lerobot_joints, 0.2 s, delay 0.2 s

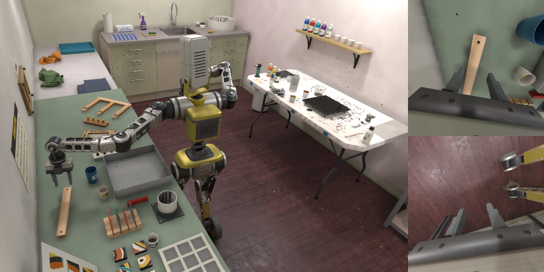R joints 109 25 -116 106 -77 69 -8, 406 -77 107, 0 0 -100, -99 13 0, 48. L joints 98 131 -89 58 75 -94 -84, -97 745 113, -13 2 -99, -16 -99 0, 52. Torso joints 438. Base. Camera -1255 612 1097, 73 -38 -56, -43 -90 6
{"right_j1.pos": 109.0, "right_j2.pos": 25.4, "right_j3.pos": -115.8, "right_j4.pos": 105.9, "right_j5.pos": -77.2, "right_j6.pos": 69.0, "right_j7.pos": -8.5, "right_grip.pos": 44, "left_j1.pos": 97.5, "left_j2.pos": 131.4, "left_j3.pos": -89.0, "left_j4.pos": 57.7, "left_j5.pos": 74.8, "left_j6.pos": -93.9, "left_j7.pos": -83.6, "left_grip.pos": 47, "t1.pos": 437.8, "forward.pos": 0.0, "left.pos": 0.0, "turn_left.pos": 0.0}

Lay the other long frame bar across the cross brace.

{"right_j1.pos": 109.1, "right_j2.pos": 25.3, "right_j3.pos": -115.8, "right_j4.pos": 105.8, "right_j5.pos": -77.1, "right_j6.pos": 69.1, "right_j7.pos": -8.5, "right_grip.pos": 44, "left_j1.pos": 97.3, "left_j2.pos": 130.2, "left_j3.pos": -89.3, "left_j4.pos": 52.3, "left_j5.pos": 74.4, "left_j6.pos": -92.2, "left_j7.pos": -87.5, "left_grip.pos": 47, "t1.pos": 437.6, "forward.pos": 0.0, "left.pos": 0.0, "turn_left.pos": 0.0}
